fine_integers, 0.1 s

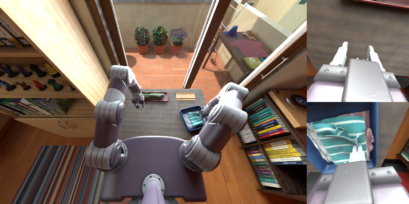R 386 -431 52, -1 0 -100, 24 -97 0, 2. L 478 122 105, 0 0 -100, -8 -100 0, 55. Base. Head 0 57. Camera 13 -2 895, 54 0 -84, 0 -100 0
38636,-43119,5239,-31147,-3858,104,213,47773,12240,10510,31377,-1330,49,5534,0,0,0,4,10015

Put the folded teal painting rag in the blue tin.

38728,-43307,4811,-31165,-3859,82,300,47771,12230,10513,31368,-1323,66,5534,0,-6,2,-18,10011
